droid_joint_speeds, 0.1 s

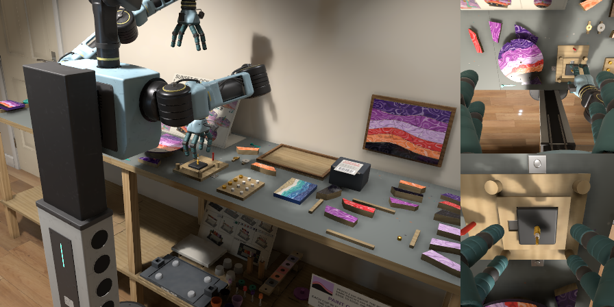R joints 100 21 -112 103 -85 70 79, 417 -30 85, 0 0 -100, -100 -2 0, 64, tips 19 -40 131, 19 40 131, -19 40 131, -19 -41 131. L joints 127 1 -113 24 -55 115 -67, 555 134 452, 0 0 -100, 0 -100 0, 112, tips 19 66 131, 19 -66 131, -19 -66 131, -19 66 131. Torso joints 724. Base. Camera -676 -919 649, 77 52 -38, 57 -82 4

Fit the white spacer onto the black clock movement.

[0.00, 0.00, 0.00, 0.01, 0.00, 0.00, 0.01, 0.42, 0.000, 0.000, 0.000, 0.000, 0.000, 0.000, 0.000, 0.000, 0.000, 0.000, 0.000, 0.000, 0.01, 0.02, 0.00, 0.04, 0.00, -0.01, 0.02, 0.00, 0.000, 0.000, 0.000, 0.000, 0.000, 0.000, 0.000, 0.000, 0.000, 0.000, 0.000, 0.000, 0.000, 0.000, 0.000, 0.00]
